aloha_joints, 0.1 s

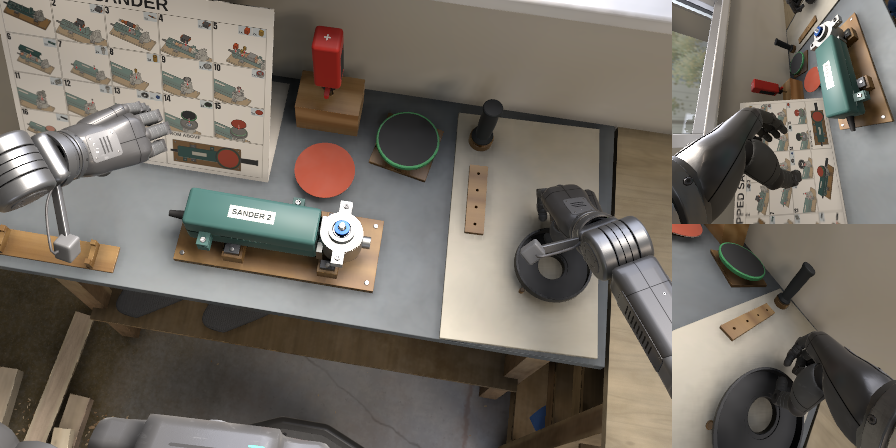R joints 87 67 -96 93 78 -42 13, 543 -356 32, 0 0 -100, 95 31 0, 9, tips 17 30 106, 18 64 108, 6 43 74, -10 40 66, -21 39 59. L joints 136 68 -122 120 85 -46 -14, 485 258 222, 44 25 -86, -49 87 0, 63, tips 15 -8 124, 21 -86 126, 4 -86 126, -12 -86 121, -28 -88 109. Torso joints 256. Base. Camera 72 -94 1143, 36 5 -93, 16 -99 0
[2.373, 1.179, -2.134, 2.099, 1.484, -0.810, -0.241, 0.66, 0.015, -0.008, 0.124, 0.021, -0.086, 0.126, 0.004, -0.086, 0.126, -0.012, -0.086, 0.121, -0.028, -0.088, 0.109, 1.512, 1.171, -1.667, 1.627, 1.369, -0.725, 0.227, 0.09, 0.017, 0.030, 0.106, 0.018, 0.064, 0.108, 0.006, 0.043, 0.074, -0.010, 0.040, 0.066, -0.021, 0.039, 0.059, 0.256, 0.000, 0.000, 0.000]

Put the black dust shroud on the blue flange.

[2.373, 1.179, -2.134, 2.099, 1.484, -0.811, -0.241, 0.66, 0.015, -0.007, 0.124, 0.021, -0.086, 0.126, 0.004, -0.086, 0.126, -0.013, -0.086, 0.121, -0.028, -0.088, 0.109, 1.487, 1.165, -1.672, 1.617, 1.354, -0.698, 0.233, 0.10, 0.018, 0.029, 0.107, 0.018, 0.064, 0.108, 0.006, 0.044, 0.074, -0.010, 0.040, 0.066, -0.021, 0.039, 0.060, 0.256, 0.000, 0.000, 0.000]
